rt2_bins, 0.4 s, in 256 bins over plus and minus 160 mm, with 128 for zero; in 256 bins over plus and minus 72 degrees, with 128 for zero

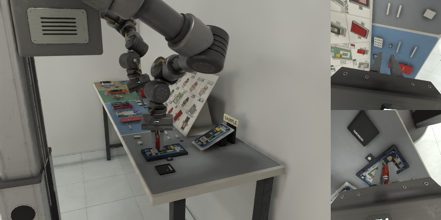R 313 29 40, 0 0 -100, -93 35 -1, 15. L 338 348 133, 35 5 -94, -94 1 -35, 22. Base. Camera 105 -773 430, 27 92 -29, 96 -28 0

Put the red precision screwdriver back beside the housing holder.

0 128 128 128 129 128 81 254 128 128 128 128 128 128 204 128 128 128
